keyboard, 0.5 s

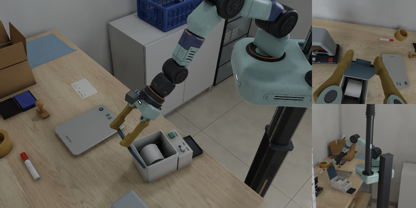R -92 571 496, -64 68 -35, -48 0 88, 55. Camera 796, 0 68 73, 100 -1 0

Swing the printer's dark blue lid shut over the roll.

> x24
